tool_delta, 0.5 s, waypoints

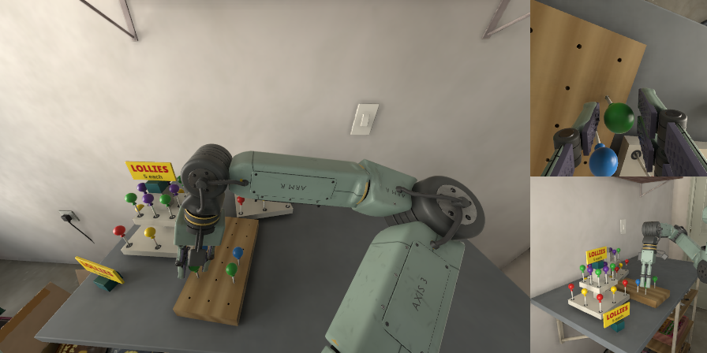R -157 379 226, -28 96 -6, -94 -29 -19, 34. Base. Camera 471, 0 54 84, 100 0 0

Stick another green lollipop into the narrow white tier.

R500500499500500500484 B500500500
